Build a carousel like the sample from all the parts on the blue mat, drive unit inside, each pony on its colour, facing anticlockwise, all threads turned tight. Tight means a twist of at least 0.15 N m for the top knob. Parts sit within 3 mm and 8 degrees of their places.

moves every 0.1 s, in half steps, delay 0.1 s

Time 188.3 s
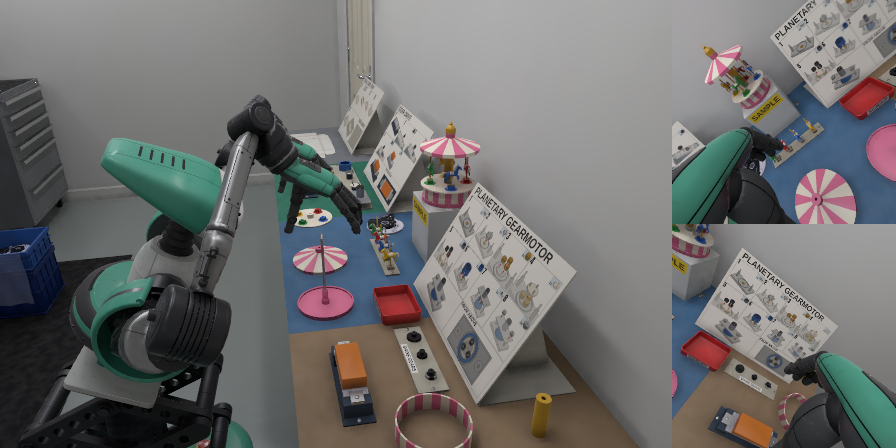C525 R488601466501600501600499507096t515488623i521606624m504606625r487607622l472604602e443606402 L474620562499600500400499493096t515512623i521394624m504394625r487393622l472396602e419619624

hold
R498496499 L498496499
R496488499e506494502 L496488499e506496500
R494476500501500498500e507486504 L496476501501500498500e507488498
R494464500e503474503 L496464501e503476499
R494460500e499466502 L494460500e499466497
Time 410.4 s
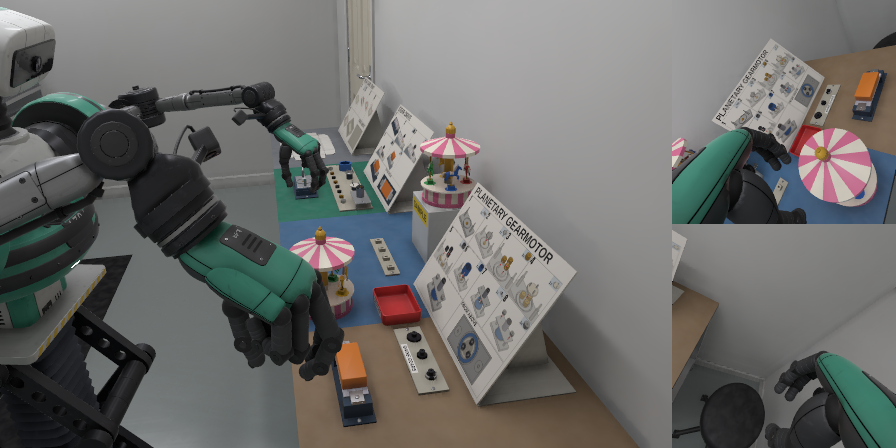C525 R483576348500600500598500481034t515522624i524572626m506571625r490540566l479539560e383555325 L472605539501600500411501546052t515487624i524420625m506420625r490459564l479461559e370561578

L464482585e441452493
L474494572499496502500e462472494
L486502544e480482496
L494502519
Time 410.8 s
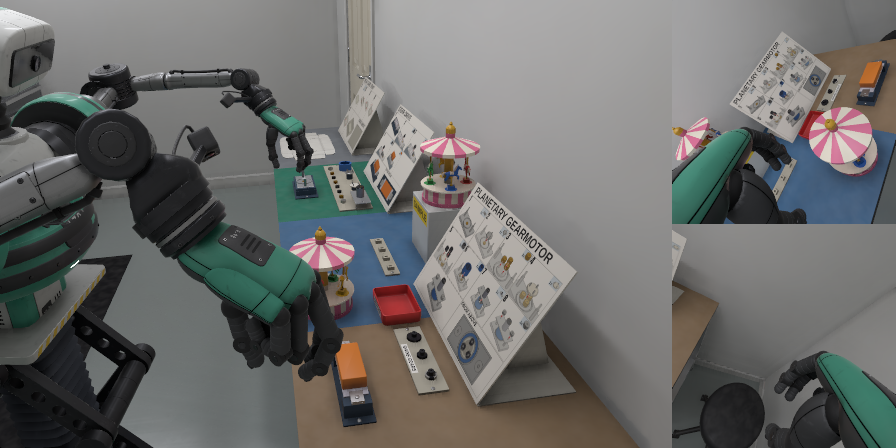C525 R482576348500600500598500481034t515522624i524572626m506571625r490540566l479539560e383555324 L465601555501600499410501543052t515487624i524420625m506420625r490459566l479461560e361553577

hold
hold
L501500498
hold
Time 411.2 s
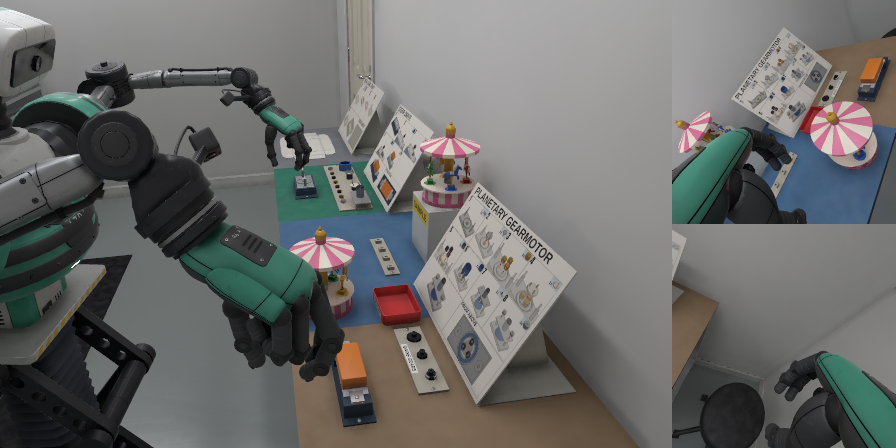C525 R483577347500600500598500481034t515522624i524572626m506571625r490540566l479539560e383555325 L465601556500600499410500543052t515487624i524420625m506420625r490459566l479461560e361553577

hold
hold
hold
hold
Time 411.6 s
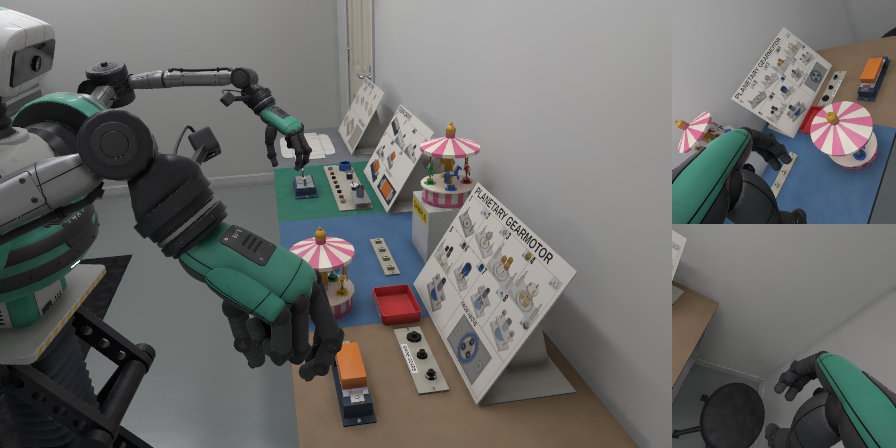C525 R483577348500600500598500481034t515522624i524572626m506571625r490540566l479539560e383555325 L465602556500600499410500543052t515487624i524420625m506420625r490459566l479461560e361553577

hold
hold
hold
hold
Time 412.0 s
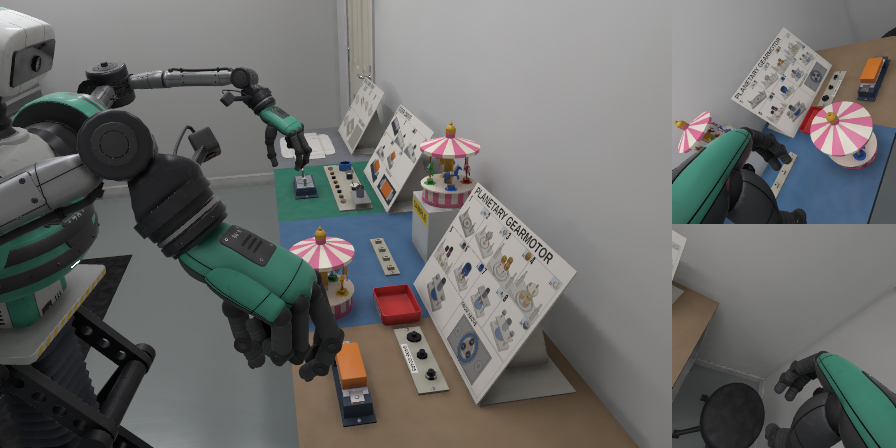C525 R483577348500600500598500481034t515522624i524572626m506571625r490540566l479539560e383555325 L465602556500600499410500543052t515487624i524420625m506420625r490459566l479461560e361553577

done
